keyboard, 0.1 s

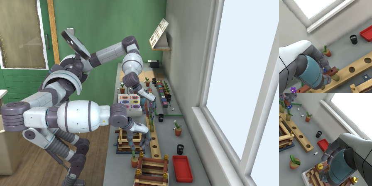R 17 756 983, 1 100 -1, 88 0 47, 30, tips 21 33 153, 34 83 154, 9 83 154. L 81 783 1390, 0 100 0, -100 0 -4, 10, tips 22 -42 153, 33 -73 154, 9 -72 155. Base. Camera 976, 1 42 91, 100 -3 0

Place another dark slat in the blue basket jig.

L> a7 f2 s26 x10
